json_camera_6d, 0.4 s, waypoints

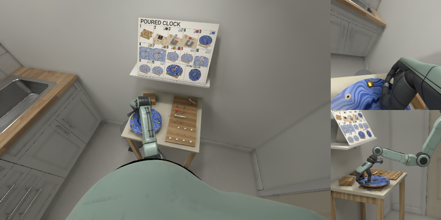R -211 25 965, 0 61 79, -57 -65 50, 4, tips 22 39 129, 24 70 130, 8 53 78, -14 51 69. Base. Head -17 53. Camera 822, 0 -61 -80
{"arm": {"position": [-0.211, 0.025, 0.965], "rotation": [-0.820, 0.455, -0.348, -0.573, -0.652, 0.497], "gripper": 0.004, "thumb": [0.022, 0.039, 0.129], "index": [0.024, 0.070, 0.130], "middle": [0.008, 0.053, 0.078], "ring": [-0.014, 0.051, 0.069]}, "base": [0.000, 0.000, 0.000], "head": [-0.300, 0.920]}

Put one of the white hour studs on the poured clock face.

{"arm": {"position": [-0.211, 0.023, 0.963], "rotation": [-0.821, 0.454, -0.346, -0.571, -0.653, 0.497], "gripper": 0.010, "thumb": [0.022, 0.035, 0.129], "index": [0.023, 0.076, 0.131], "middle": [0.008, 0.052, 0.090], "ring": [-0.013, 0.049, 0.080]}, "base": [0.000, 0.000, 0.000], "head": [-0.298, 0.920]}
